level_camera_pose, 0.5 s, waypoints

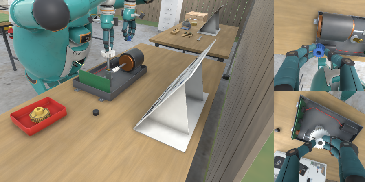R -114 286 820, 1 100 3, 5 -3 100, 16, tips 0 -16 145, 12 16 146, -12 17 147. L -28 285 1011, -1 100 0, -43 0 -90, 20, tips 0 19 145, 12 -16 146, -12 -19 146. Base. Camera 1272, 4 53 85, 100 -7 0
R472572455501600503505497600016t500500500i500500500m500500500 L493571503499600500457500410020t500500500i500500500m500500500 B500500500

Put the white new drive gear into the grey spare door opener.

R472577455501600503506497600001t500526487i500479491m500478491 L493571503499600500457500410005t500483494i500513495m500518492
